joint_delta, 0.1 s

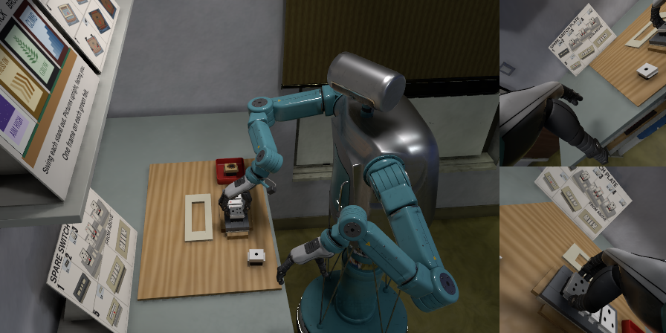R joints 90 8 -90 101 44 -94 93, 497 35 905, 0 -2 -100, 100 -3 0, 39, tips 14 19 124, 22 73 125, 4 74 125. L joints -16 62 57 138 75 -94 23, 353 418 1011, 0 0 -100, -100 0 0, 96, tips 15 12 123, 21 -106 124, 4 -106 125. Torso joints 255. Base. Camera 594 1279 2048, -9 -79 -61, -99 11 1

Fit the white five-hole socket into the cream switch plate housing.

R494501495497493506501485t502531491i498480495m500489497 B500500500
